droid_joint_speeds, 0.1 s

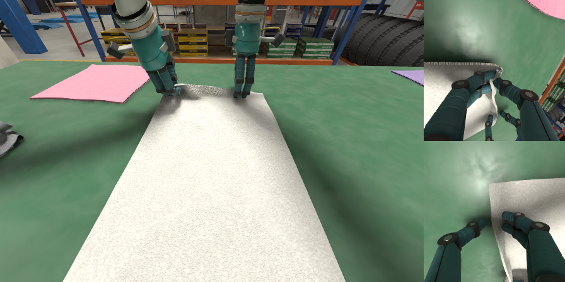R joints 90 15 -78 25 -87 80 27, 610 -74 840, -4 3 -100, -100 -2 4, 26, tips 0 -22 145, 12 21 147, -12 20 146. L joints 78 45 -74 91 -121 62 66, 581 95 860, 43 -15 -89, 90 0 43, 0, tips 0 5 145, 12 -7 148, -12 -9 143. Torso joints 478. Base. Head 0 43. Camera 191 0 1037, 73 0 -68, 0 -100 0

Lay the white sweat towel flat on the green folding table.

[-0.02, 0.13, -0.01, 0.28, -0.01, -0.01, 0.14, 0.80, 0.000, 0.011, -0.005, 0.000, -0.015, 0.004, 0.000, -0.014, -0.001, 0.00, 0.00, 0.00, 0.00, 0.00, 0.00, 0.00, 1.00, 0.000, 0.000, 0.000, 0.000, 0.000, 0.000, 0.000, 0.000, 0.000, 0.000, 0.000, 0.000, 0.00, 0.00, 0.00]
